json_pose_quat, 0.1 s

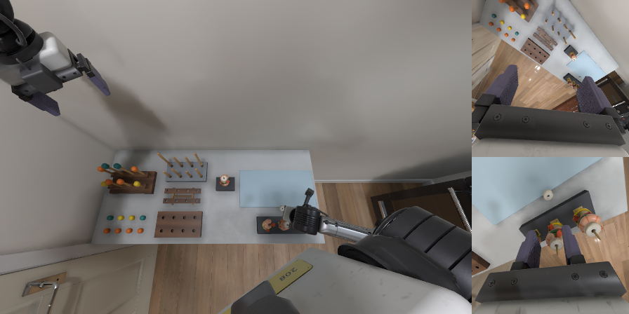R 123 -243 182, 9 -11 -99, -75 -66 0, 36. L 593 134 637, 0 0 -100, 0 -100 0, 94. Base. Head -30 69. Camera 209 -28 925, 31 -18 -93, -50 -86 0
{"right": {"position": [0.123, -0.243, 0.182], "rotation": [0.029, 0.908, -0.412, 0.064], "gripper": 0.036}, "left": {"position": [0.593, 0.134, 0.637], "rotation": [0.000, 1.000, 0.000, 0.000], "gripper": 0.094}, "base": [0.000, 0.000, 0.000], "head": [-0.526, 1.200]}

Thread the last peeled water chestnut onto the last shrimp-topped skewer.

{"right": {"position": [0.128, -0.249, 0.150], "rotation": [0.002, 0.929, -0.369, 0.006]}}
